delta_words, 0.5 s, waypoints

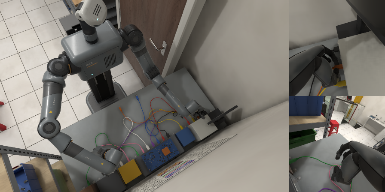R -189 1216 52, -8 97 -24, -83 6 55, 10, tips 17 28 107, 26 65 109, 6 44 75, -13 40 66. L 477 1304 350, 5 93 -37, -70 -23 -68, 0, tips 16 -35 108, 25 -57 109, 6 -45 64, -14 -43 56. Base. Camera 1342, 7 93 36, 100 -7 0

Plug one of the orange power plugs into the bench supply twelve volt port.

R right 1 down 1 near 1 tipaway 0t500500500i500500500m500500499r500501500 L right 6 near 16 tipaway 0t508472482i498525478m500500499r500500500 B500500501
